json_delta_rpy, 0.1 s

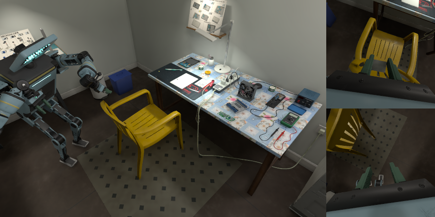R 402 -197 235, 35 7 -94, 19 -98 0, 50. L 648 164 194, 22 59 -78, 93 -37 -1, 37. Base. Camera 1545 -749 1035, -32 67 -66, 92 38 -6

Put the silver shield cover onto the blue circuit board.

{"left": {"grip": 0.32}, "base": {"forward": -6.3, "left": 5.8, "turn_left": -0.2}}
